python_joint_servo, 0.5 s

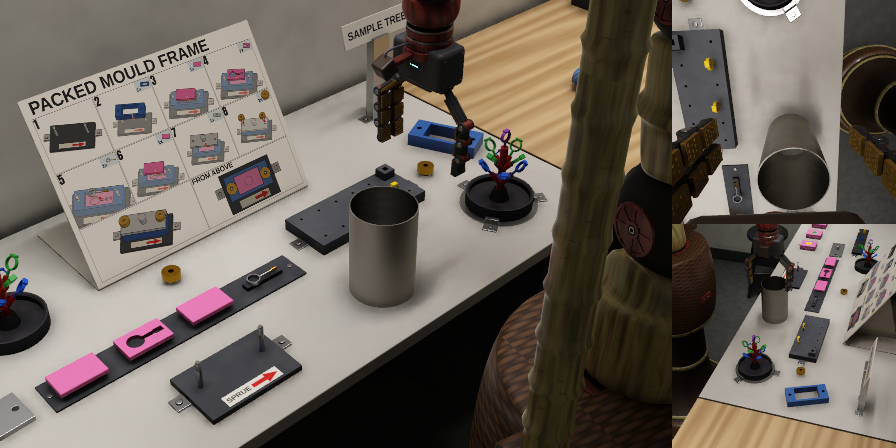R joints 3 6 31 105 -1 38 75, 516 -23 999, 1 -1 -100, -97 -23 -1, 124. Torso joints 268. Camera -471 653 1739, 71 -38 -59, -48 -88 -1
arm.servo_j([0.046, 0.102, 0.541, 1.827, -0.010, 0.658, 1.304])
arm.gripper.move(0.124)
torso.move(0.268)

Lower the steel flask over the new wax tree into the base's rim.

arm.servo_j([-0.119, 0.082, 0.574, 1.874, -0.004, 0.602, 1.465])
arm.gripper.move(0.132)
